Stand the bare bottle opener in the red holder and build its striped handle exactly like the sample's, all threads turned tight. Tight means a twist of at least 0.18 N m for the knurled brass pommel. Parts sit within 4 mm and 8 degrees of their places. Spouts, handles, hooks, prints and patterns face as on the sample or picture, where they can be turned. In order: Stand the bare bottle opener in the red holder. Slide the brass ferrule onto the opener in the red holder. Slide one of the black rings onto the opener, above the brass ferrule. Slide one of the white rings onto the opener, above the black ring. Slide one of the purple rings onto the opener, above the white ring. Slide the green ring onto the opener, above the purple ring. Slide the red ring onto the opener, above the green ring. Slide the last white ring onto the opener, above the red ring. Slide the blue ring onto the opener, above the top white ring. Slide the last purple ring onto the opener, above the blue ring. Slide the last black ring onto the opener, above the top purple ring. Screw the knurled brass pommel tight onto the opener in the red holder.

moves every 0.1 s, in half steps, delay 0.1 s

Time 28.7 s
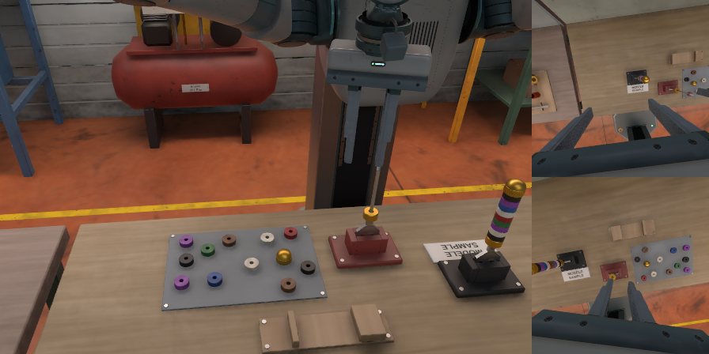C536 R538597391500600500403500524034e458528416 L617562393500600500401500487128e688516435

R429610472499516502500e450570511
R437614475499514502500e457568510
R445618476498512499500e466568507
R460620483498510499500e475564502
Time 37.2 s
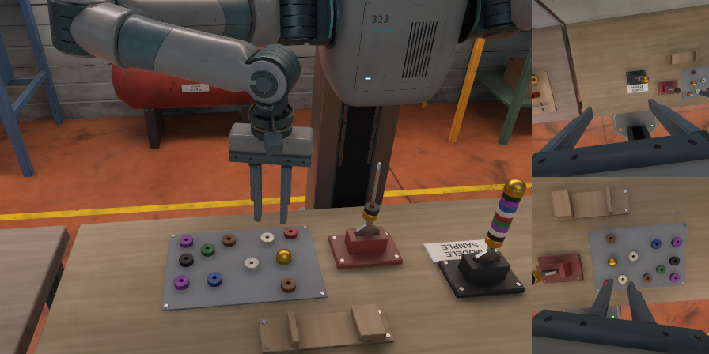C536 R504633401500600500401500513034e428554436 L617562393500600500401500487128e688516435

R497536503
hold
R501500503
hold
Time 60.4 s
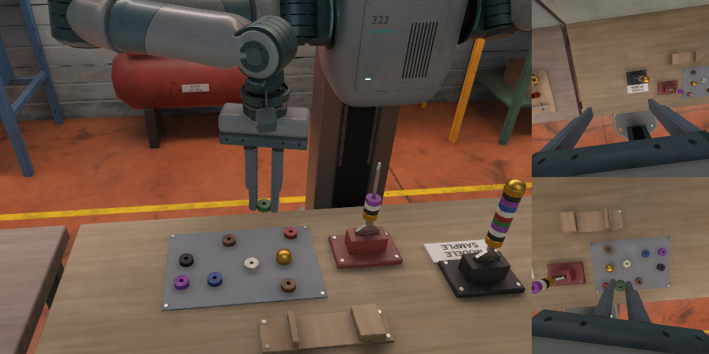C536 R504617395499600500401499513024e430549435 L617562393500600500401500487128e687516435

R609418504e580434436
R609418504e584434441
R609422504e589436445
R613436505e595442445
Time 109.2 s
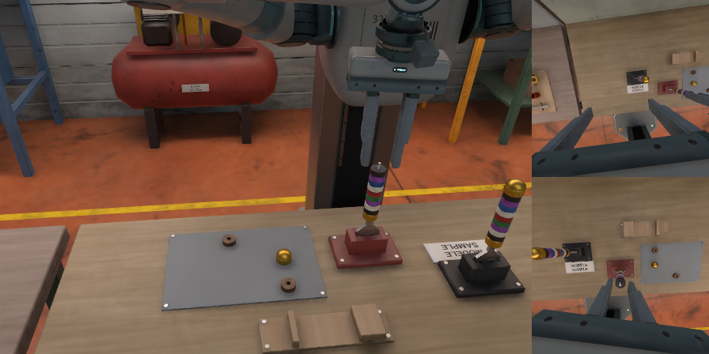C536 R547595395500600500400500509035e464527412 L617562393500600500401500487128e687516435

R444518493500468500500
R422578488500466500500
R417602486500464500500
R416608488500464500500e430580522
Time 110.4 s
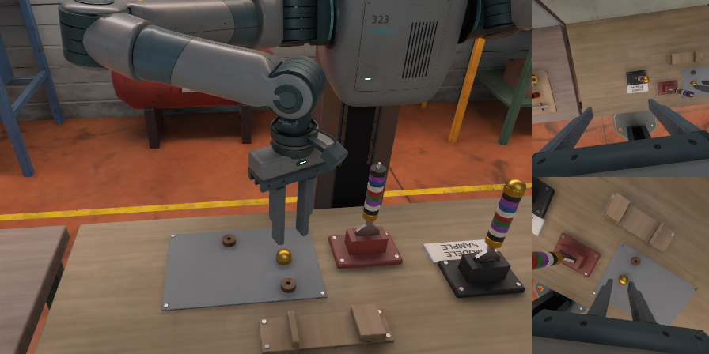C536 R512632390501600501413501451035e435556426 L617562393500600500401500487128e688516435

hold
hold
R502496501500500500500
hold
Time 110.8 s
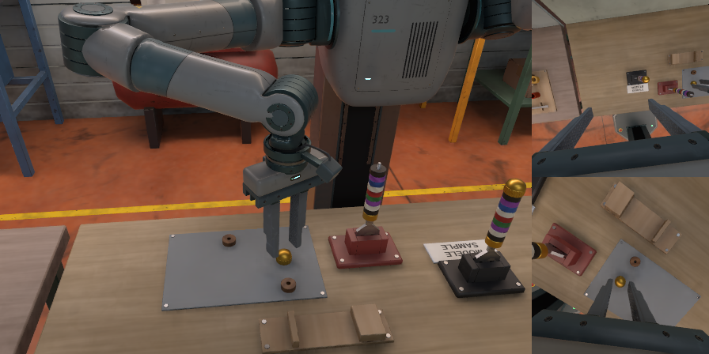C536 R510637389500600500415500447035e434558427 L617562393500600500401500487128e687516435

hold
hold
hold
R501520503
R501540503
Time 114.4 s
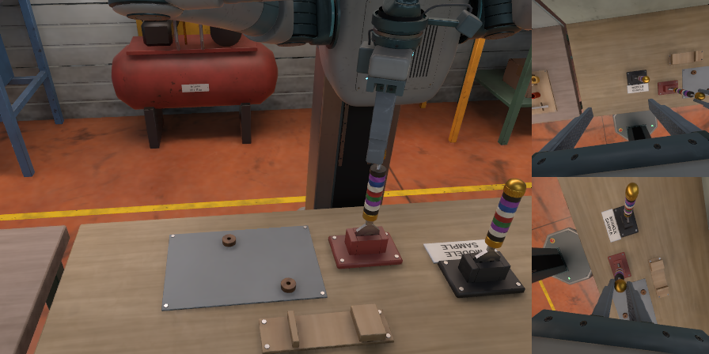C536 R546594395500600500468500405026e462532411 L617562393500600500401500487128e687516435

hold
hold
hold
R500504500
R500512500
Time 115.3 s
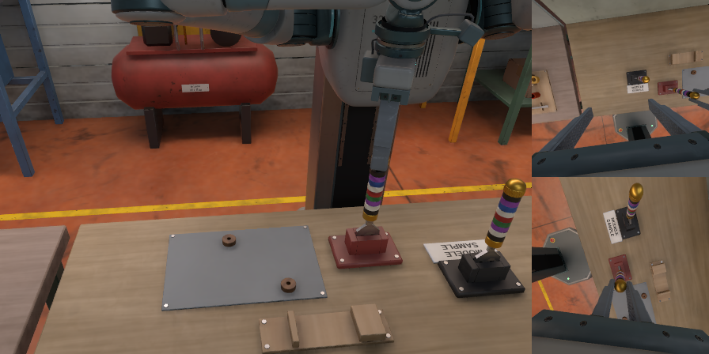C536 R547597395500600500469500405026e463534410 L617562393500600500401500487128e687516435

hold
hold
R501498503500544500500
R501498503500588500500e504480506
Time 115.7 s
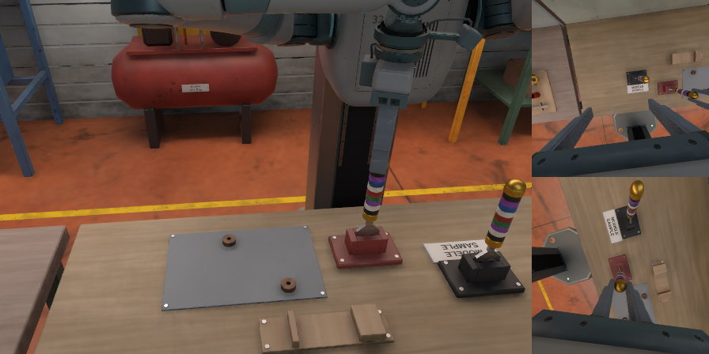C536 R547598395500600500468500405026e463535410 L617562393500600500401500487128e687516435

R501498503500620500500
R499498502500628500500e504470511
R499498502500630500500
R499498502500630500500e506468511
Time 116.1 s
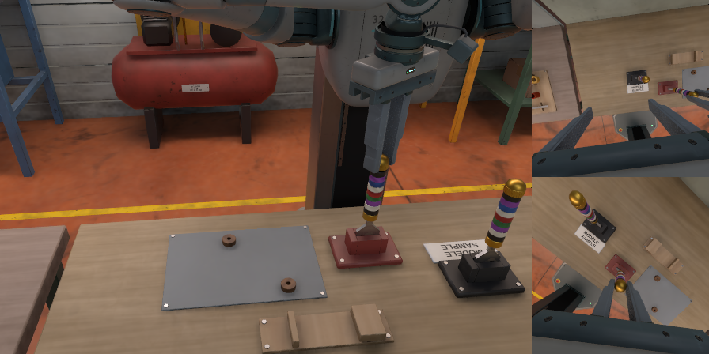C536 R547598395500600500415500448026e463531411 L617562393500600500401500487128e687516435

R501498503502630501500
R501498503502630501500e508466512
R501500503500630500500
R499500502500630500500e507466514
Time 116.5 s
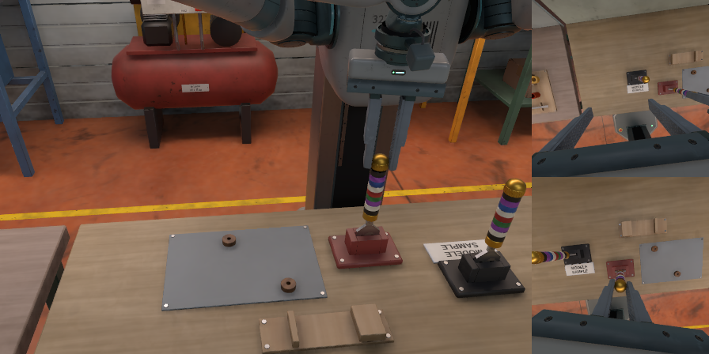C536 R547598395500600500403500525026e464525413 L617562393500600500401500487128e688516435

R499500502500630500500
R499500502500630500500e509466515
R499500502500630500500
R499500502500628500500e514462517
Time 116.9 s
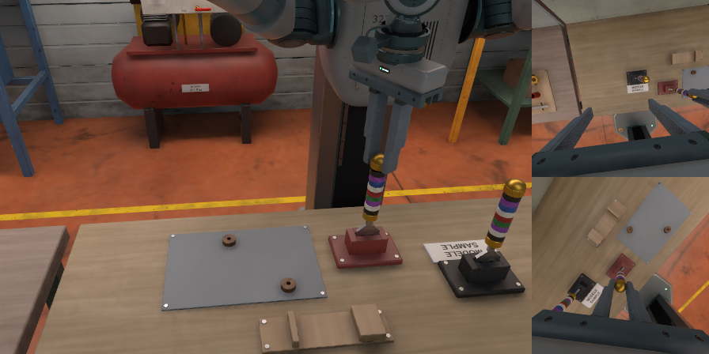C536 R547598395500600500449500586026e465519416 L617562393500600500401500487128e687516435

R499500502500628500500
R499500502502630501500e519460517
R498500504500630500500
R498500504500630500500e520458519
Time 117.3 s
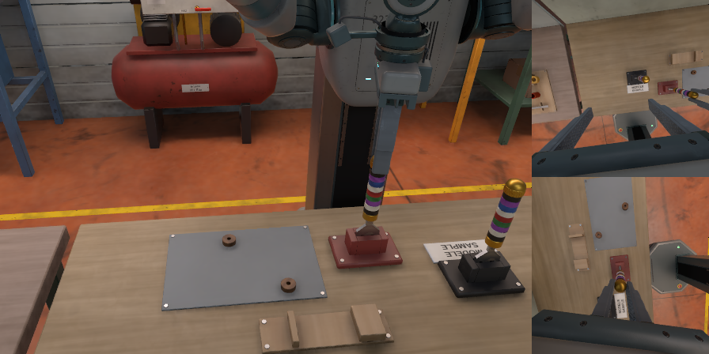C536 R547598395500600500526500597026e467512420 L617562393500600500401500487128e687516435

R500500504500630500500
R499500502502630501500e528456521
R499500502502630501500
R499500502500630500500
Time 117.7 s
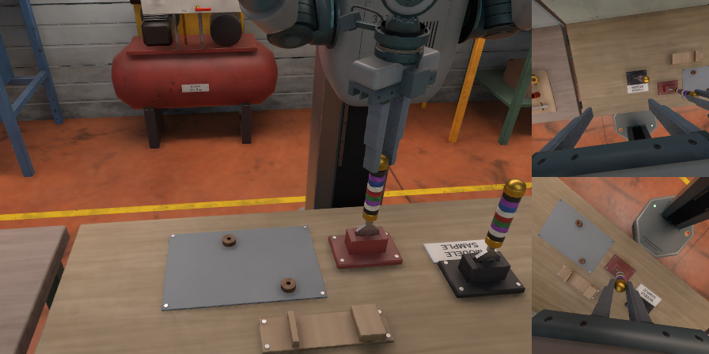C536 R547598395500600500587500550026e471504424 L617562393500600500401500487128e687516435

R501500503500630500500e536452527
R499500502500630500500
R499500502500630500500
R499500502500630500500
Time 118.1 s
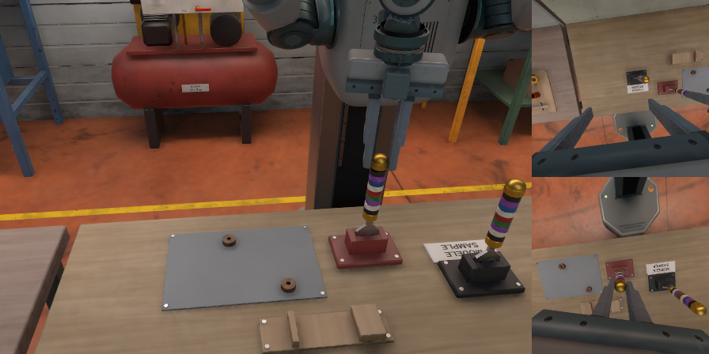C536 R547598395501600500596499473026e476495429 L617562393500600500401500487128e687516435

R499500502499630502500e562446533
R499500502501630503500
R499500502501630503500e557462525
R499500502502622501500e533482510
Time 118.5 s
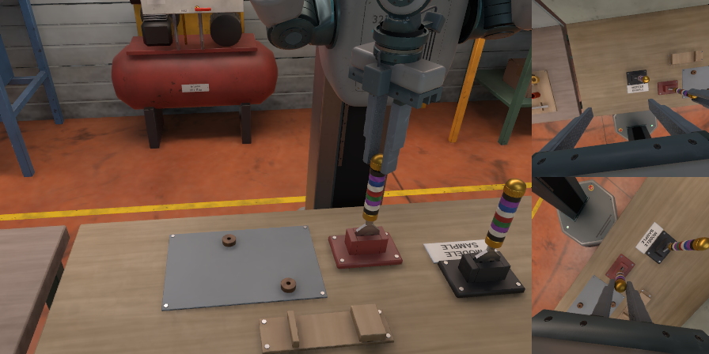C536 R547598395501600500548499412026e485486435 L617562393500600500401500487128e687516435

R499498502500584500500e513496499
R499498502500542500500
hold
hold
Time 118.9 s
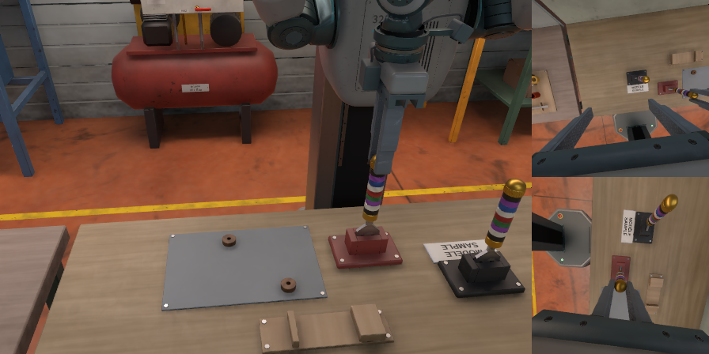C536 R547598395501600500503500400026e489483437 L617562393500600500401500487128e687516435

hold
R499500502500500500510
R499500502500500500509
hold
hold
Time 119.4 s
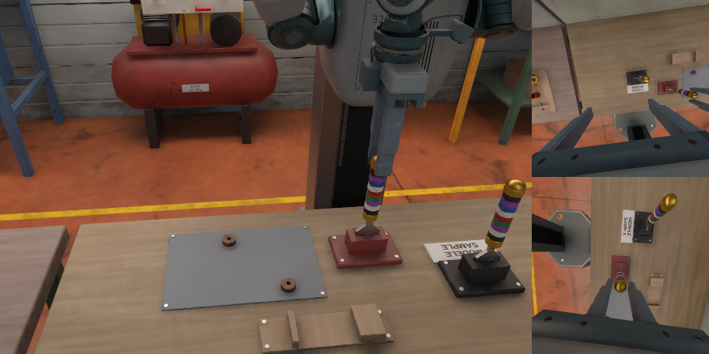C536 R547599395501600500503500400035e489483437 L617562393500600500401500487128e687516435

R501498503500492500500e494510489
R501498503500454500500e448552458
R500498504500410500500e404602426
R497500501500378500500e391630414
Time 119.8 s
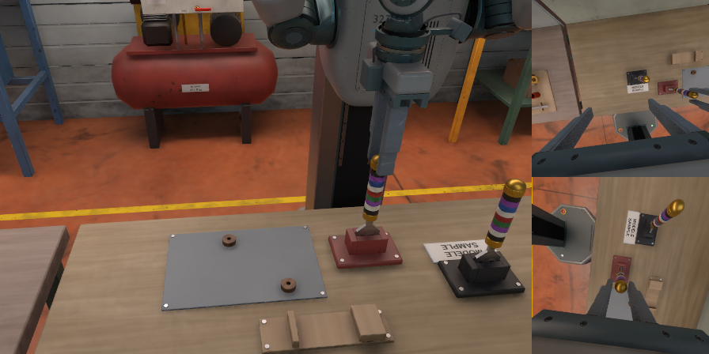C536 R547598396500600500518500402035e486485435 L617562393500600500401500487128e687516435

R494498498498368499500
R498498499498366499500
R501496503498364499500
R503498503500364500500
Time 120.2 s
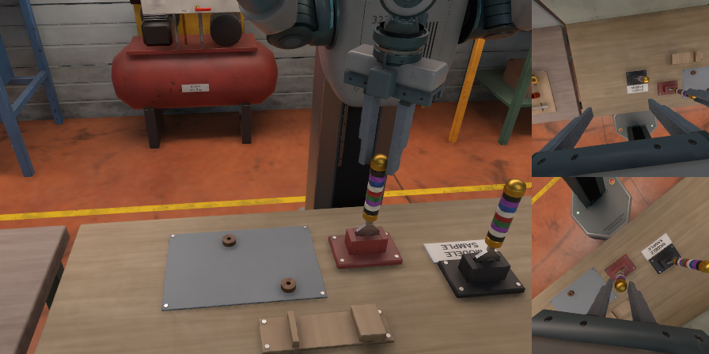C536 R546598395501600500583499444035e471504424 L617562393500600500401500487128e687516435

R501498503500364500500
R500500500500364500500e487544475
R499500502500362500500
R501498503500362500500
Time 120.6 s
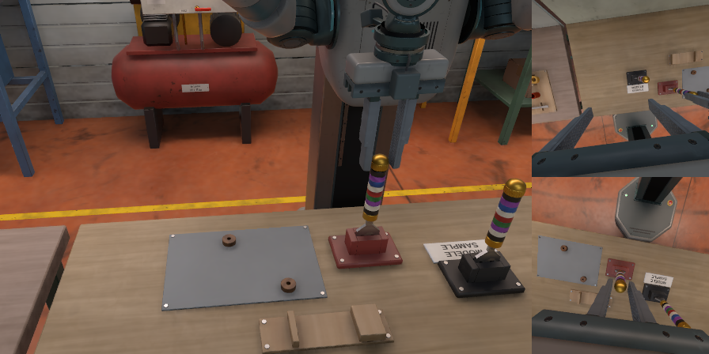C536 R547598395501600500597499524035e467513419 L617562393500600500401500487128e687516435

R501498503500364500500e492542479
R501498503500364500500
R501498503498364499500e495536482
R501498503500362500500
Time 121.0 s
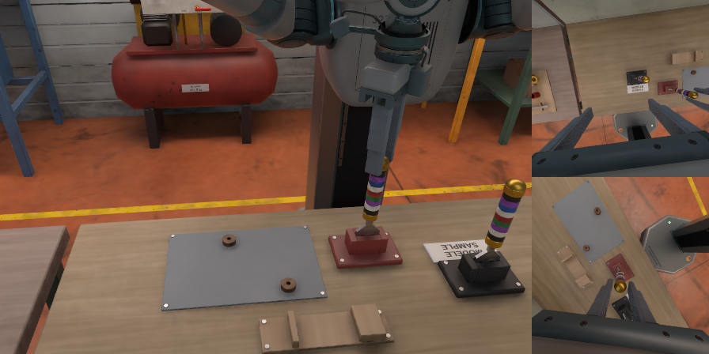C536 R547598395500600500547500588035e465520416 L617562393500600500401500487128e687516435

R501498503500364500500
R499498502500364500500e498536484
R499498502500364500500
R501498503500362500500
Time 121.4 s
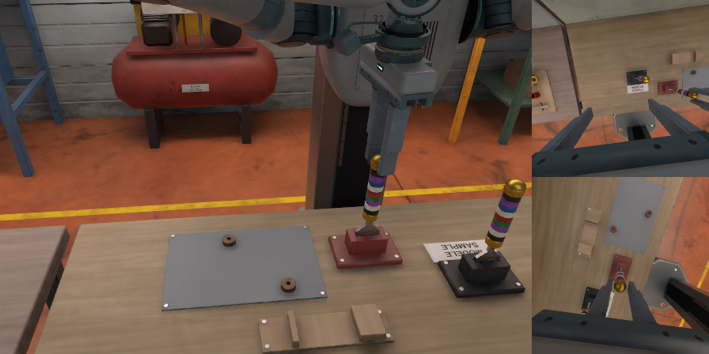C536 R547598395500600500467500594035e464527413 L617562393500600500401500487128e688516435

R501498503500364500500e500534485
R502498501500368500500
R500498500500372500500e500520491
R501498503500370500500e501516492
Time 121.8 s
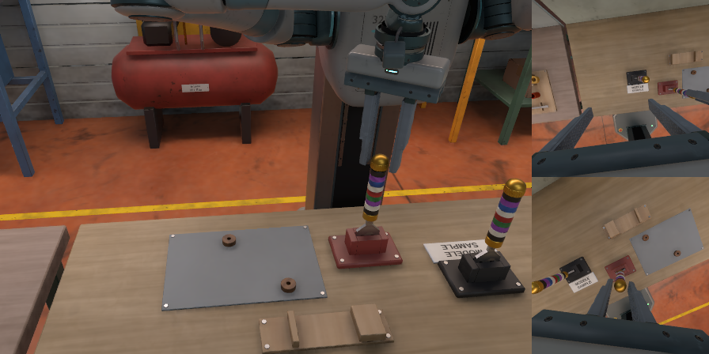C536 R547598395500600500408500540035e463532410 L617562393500600500401500487128e687516435

R501498503500368500500
R501498503498364499500e502526490
R499500502498364499500
R499498502498364499500e505528489
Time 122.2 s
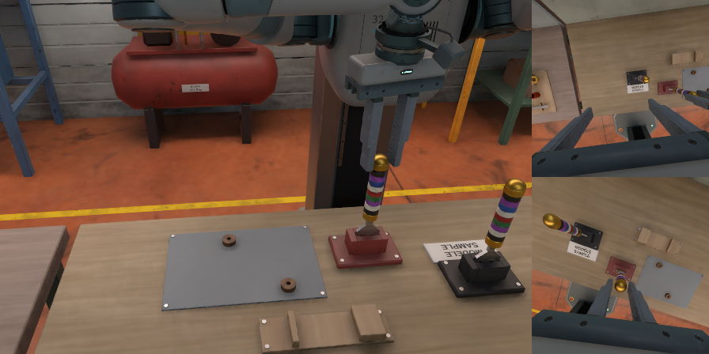C536 R547598395500600500408500461035e463536409 L617562393500600500401500487128e687516435

R501498503499366502500
R501498503499400502500
R501498503500446500500
R499498502500482500500
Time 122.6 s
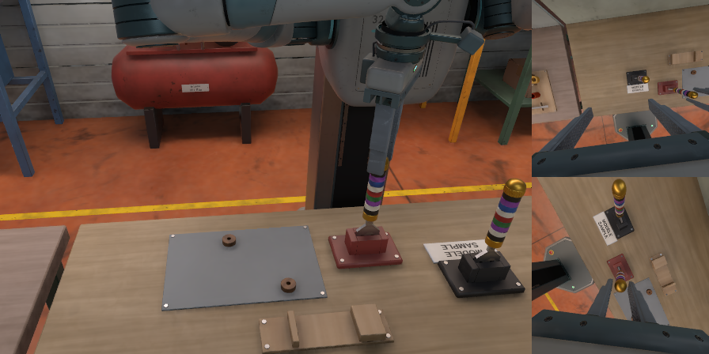C536 R547598395500600500456500410035e464541407 L617562393500600500401500487128e687516435

R499498502500496500486
hold
hold
hold
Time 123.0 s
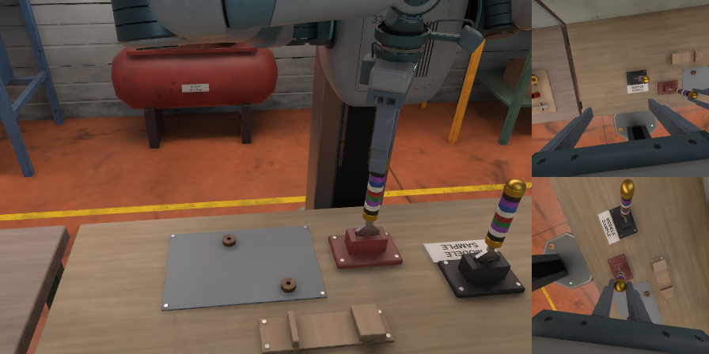C536 R547598395500600500460500408026e463541407 L617562393500600500401500487128e687516435

hold
R501500503500500500495
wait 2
R501500503500546500500e501490503
R501500503500594500500
R501500503500628500500e500472509
R501500503500636500500
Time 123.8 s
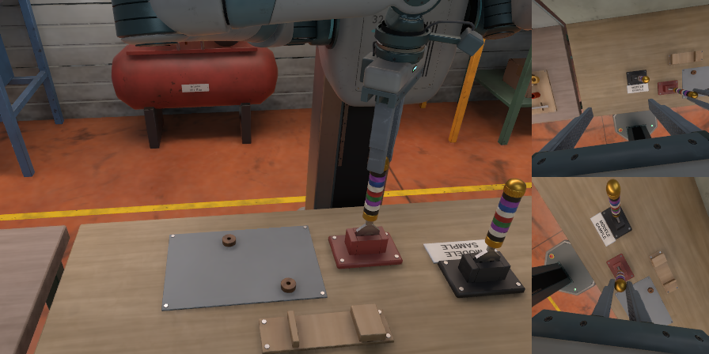C536 R547598395500600500440500420026e463540408 L617562393500600500401500487128e687516435

R499500502500636500500e502468512
R499500502500636500500
R499500502500636500500
R501500503500638500500e502472510
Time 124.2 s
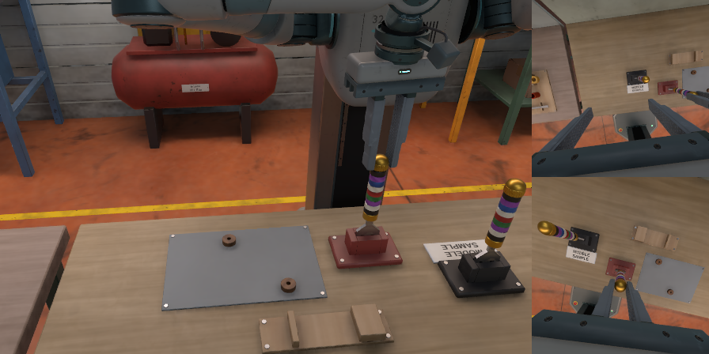C536 R547598395500600500401500490026e463534410 L617562393500600500401500487128e687516435

R501500503500638500500
R501500503500638500500e506466511
R499500502500636500500
R499500502502636501500e508466512
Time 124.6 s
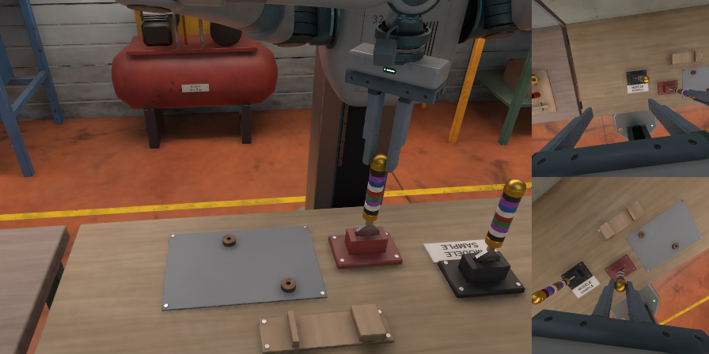C536 R547598395500600500426500567026e463529412 L617562393500600500401500487128e687516435

R499500502502636501500
R499500502500632500500
R501500503500606500500e506474511
R499500502500578500500
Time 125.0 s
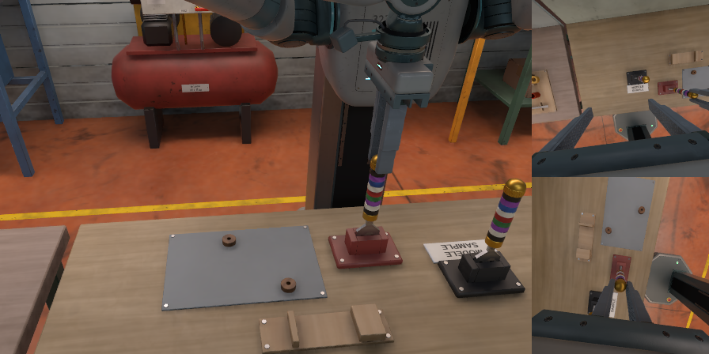C536 R547598395500600500499500600026e464523414 L617562393500600500401500487128e687516435

R499500502500556500500
R499500502500548500500
R501500503500544500500
R501500503500550500500
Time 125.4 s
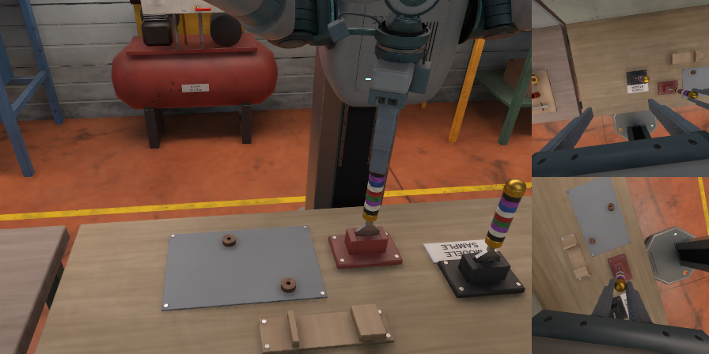C536 R547598395500600500540500592026e465520416 L617562393500600500401500487128e687516435

R501500503500576500500e509476508
R501500503500606500500
R501500503500626500500
R501500503500634500500e516460518
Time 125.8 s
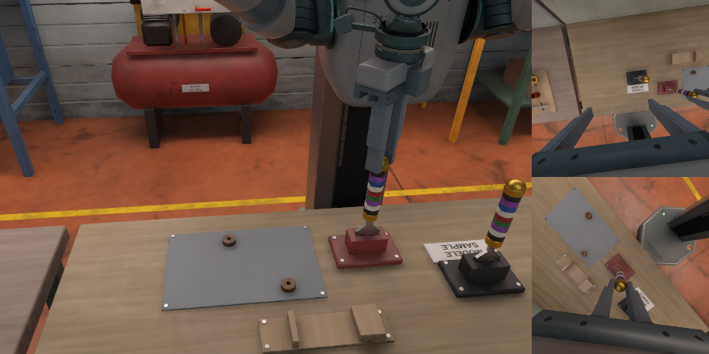C536 R547598395500600500575500566026e466516418 L617562393500600500401500487128e687516435

R499500502500636500500
R499500502500636500500e524454521
R501500503500636500500
R501500503502636501500e530452522
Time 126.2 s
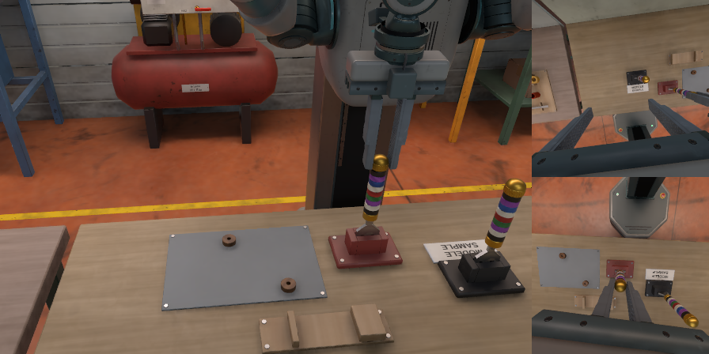C536 R547598395501600500599499490026e469508421 L617562393500600500401500487128e687516435

R501500503502638501500
R499500502502638501500
R501500503500638500500e542448529
R501500503500630500500
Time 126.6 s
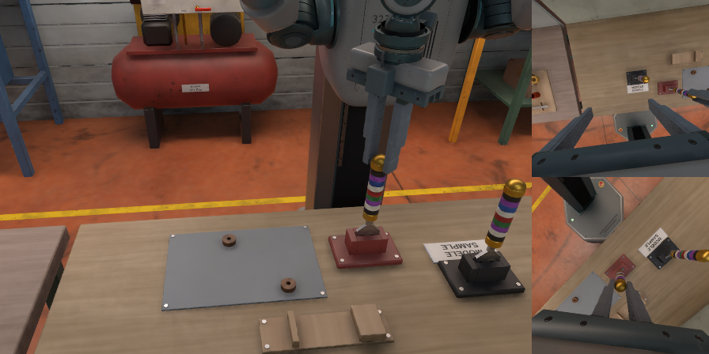C536 R547598395501600500559500419026e473500426 L617562393500600500401500487128e687516435

R501500503499590502500
R499500502501546503500
hold
hold
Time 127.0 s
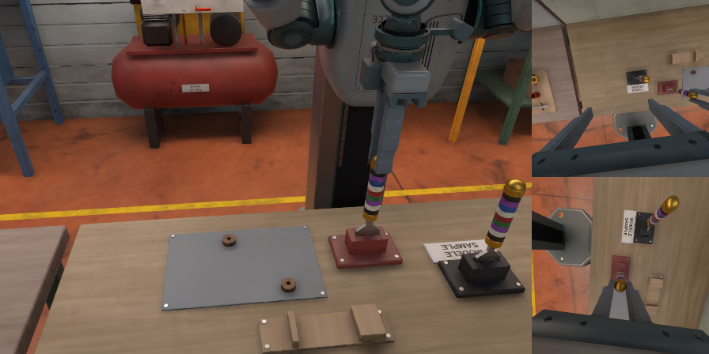C536 R547598395500600499503499400026e479492431 L617562393500600500401500487128e687516435

hold
R501498503500498500510
hold
hold
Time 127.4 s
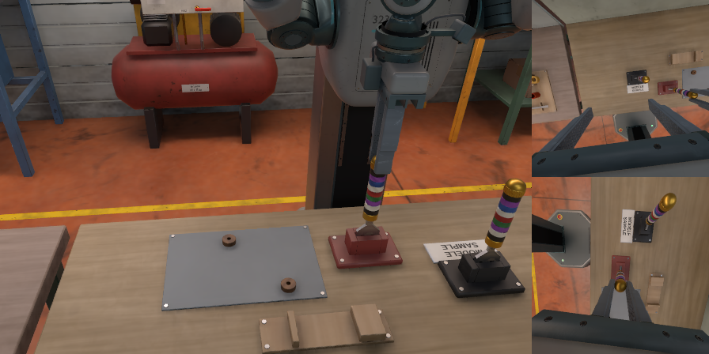C536 R547598395500600500502500400032e479492431 L617562393500600500401500487128e687516435

hold
R499498502500492500500
R499500502500454500500
R499500502500410500500e457562459
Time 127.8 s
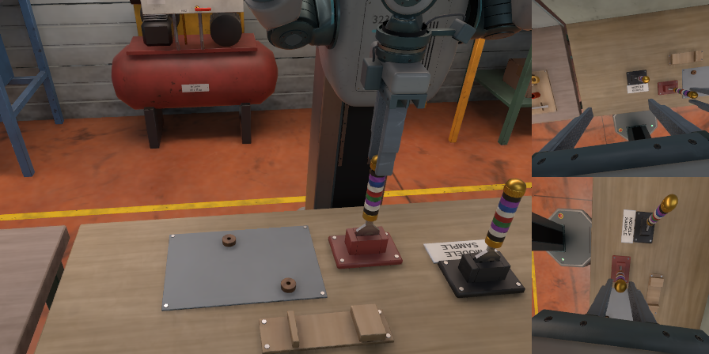C536 R547598395500600500505500400036e479492430 L617562393500600500401500487128e687516435

R499500502498378499500
R500498500499366497500
R499498502500364500500
R501498503500364500500
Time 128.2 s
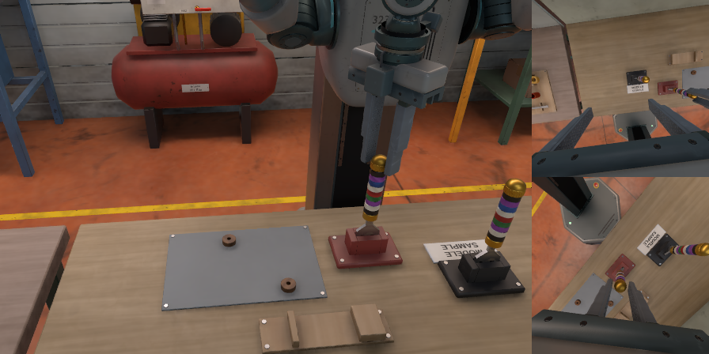C536 R547598395501600500570500428036e472503424 L617562393500600500401500487128e687516435

R501498503500364500500e481548472
R501498503500364500500
R499498502498362499500
R499500502500362500500e488544477
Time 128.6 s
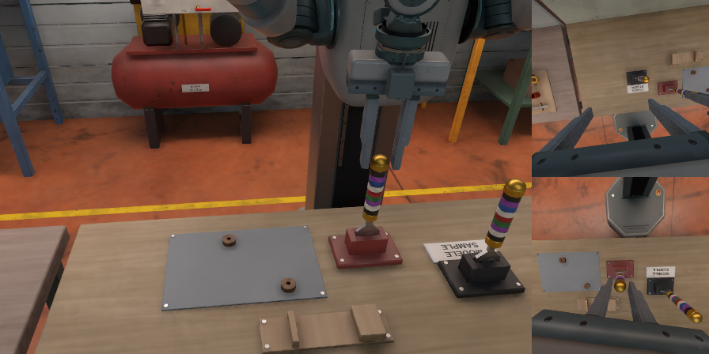C536 R547598395500600500600500503036e468511420 L617562393500600500401500487128e687516435

R499500502500364500500
R501498503500364500500
R502498501500364500500e492540479
R501498503500364500500
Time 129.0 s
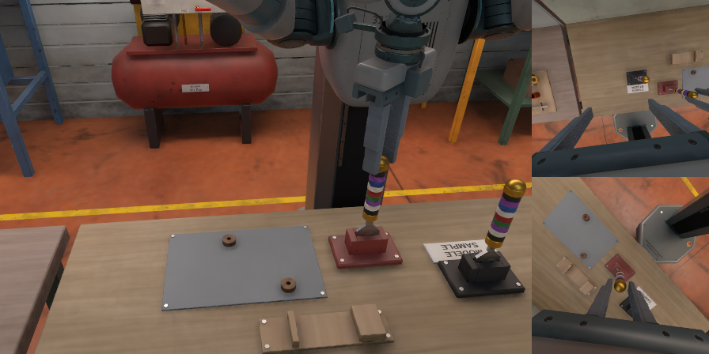C536 R547598395500600500565500576036e465519416 L617562393500600500401500487128e687516435

R499498502500364500500e495536482
R501498503500362500500
R499500502500362500500e496536485
R501500503500362500500
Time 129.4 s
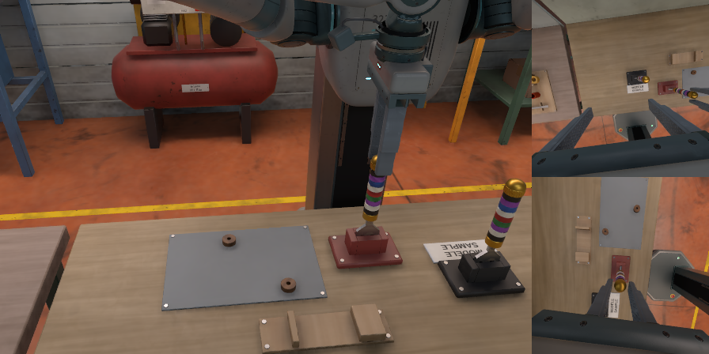C536 R547598395500600500486500599036e464525413 L617562393500600500401500487128e688516435

R501498503500364500500e499532487
R501498503500364500500
R499498502500368500500
R499498502500372500500e500524489
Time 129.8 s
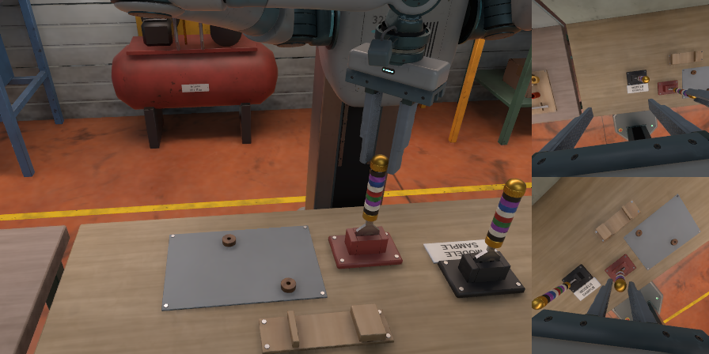C536 R547598395500600500418500557036e463531411 L617562393500600500401500487128e687516435

R499500502500372500500e503514493
R502498501500368500500
R501498503500364500500e502522490
R501498503498364499500
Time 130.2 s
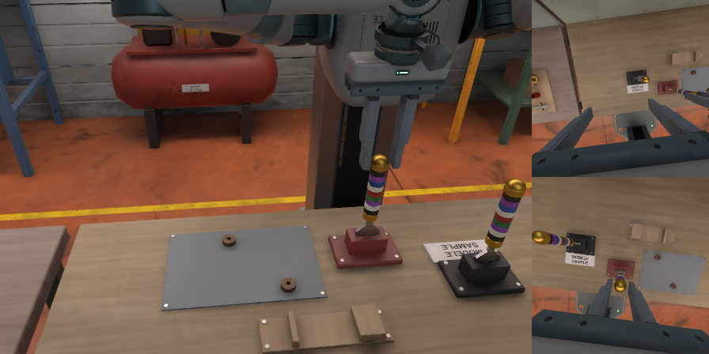C536 R547598395500600500402500481036e463535409 L617562393500600500401500487128e687516435

R499498502498364499500
R501500503498366499500e503532488
R499500502499400502500
R501498503499446502500
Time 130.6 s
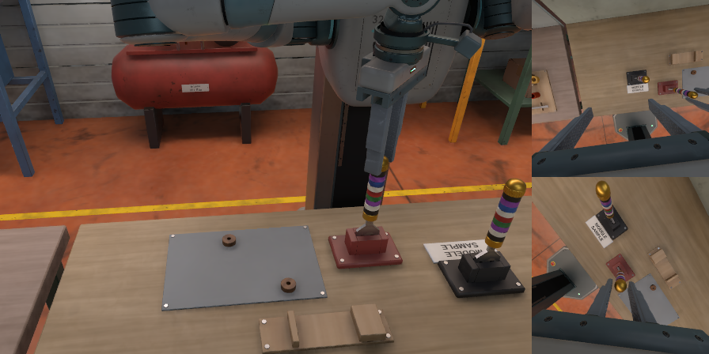C536 R547598395501600500447500415036e463540408 L617562393500600500401500487128e687516435

hold
R501498503500496500485
hold
hold
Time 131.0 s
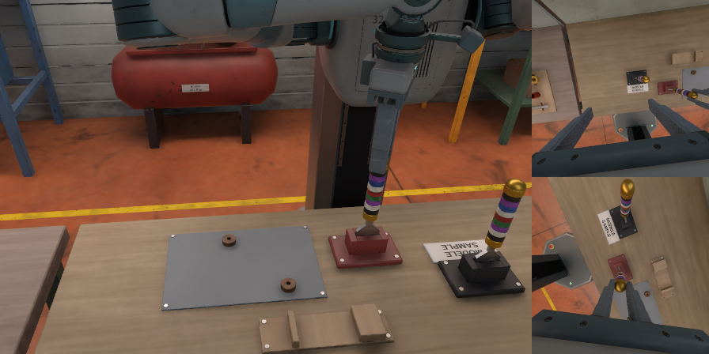C536 R547598395500600500460500408026e464541407 L617562393500600500401500487128e687516435

hold
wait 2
R499500502500546500500
R499500502500594500500e502482505
R499500502500628500500
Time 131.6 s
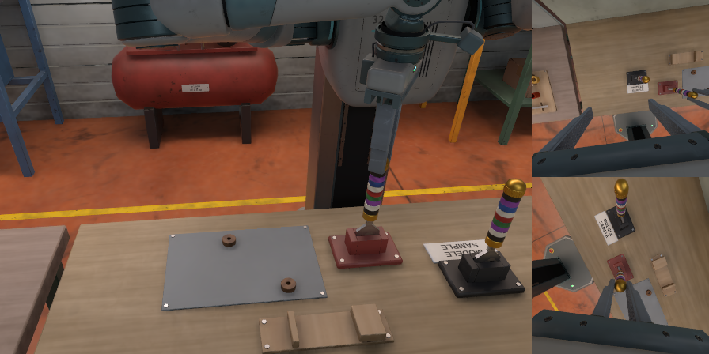C536 R547598395500600500448500415026e463541407 L617562393500600500401500487128e687516435

R501500503500634500500e500472509
R501500503500636500500
R501500503500636500500e502470510
R499500502502638501500
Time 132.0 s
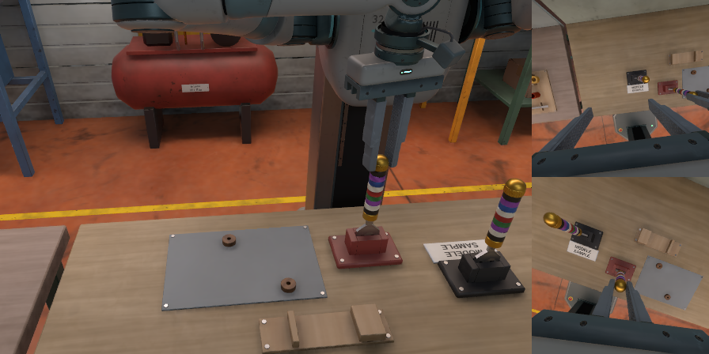C536 R547598395500600500402500480026e463536409 L617562393500600500401500487128e687516435

R499500502502638501500e504470511
R499500502502638501500
R501500503500636500500e506468511
R501500503500636500500
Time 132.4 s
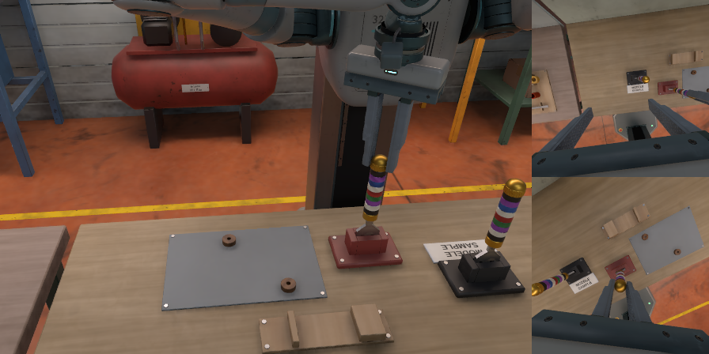C536 R547598395501600500420500559026e463531411 L617562393500600500401500487128e687516435

R501500503500636500500e508466512
R501500503500638500500
R501500503502638501500e510464513
R501500503502636501500
